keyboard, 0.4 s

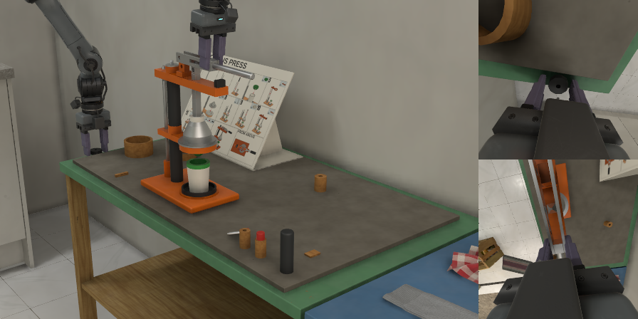R -69 319 1598, -8 99 10, 79 0 62, 27. L -456 680 2046, 0 100 0, -80 0 -60, 48. Base. Camera 1467, 0 33 94, 100 1 0

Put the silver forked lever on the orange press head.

R> d1 f4 x27
